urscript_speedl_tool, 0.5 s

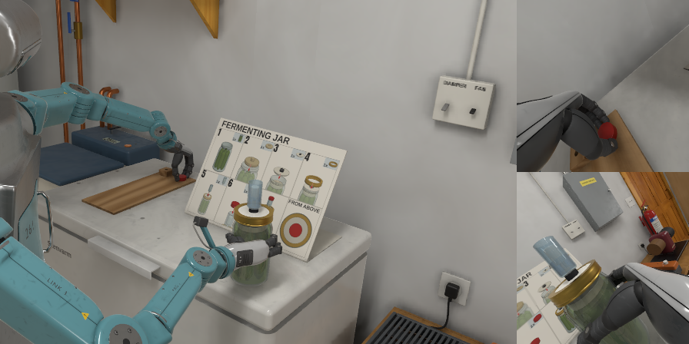R 25 562 1079, 3 20 98, 100 0 -3, 87, tips 15 -7 125, 22 95 126, 5 96 127. L -214 645 1658, 0 100 0, -52 0 -86, 29, tips 15 -24 124, 22 -68 125, 4 -69 125. Base. Camera 667, 2 35 94, 100 -7 0

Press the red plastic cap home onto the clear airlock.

speedl(in_tool([0.000, 0.000, 0.000, 0.00, 0.00, 0.00]), a=5) # right
rq_move(64) # right
set_thumb([0.000, 0.000, 0.000]) # right
set_index([0.000, 0.000, 0.000]) # right
set_middle([0.000, 0.000, 0.000]) # right
speedl(in_tool([0.005, 0.019, -0.037, 0.00, 0.00, 0.00]), a=5) # left
rq_move(217) # left
set_thumb([0.000, 0.000, 0.000]) # left
set_index([-0.001, 0.002, 0.000]) # left
set_middle([0.000, 0.000, 0.000]) # left
set_base([0.000, 0.000, 0.000])
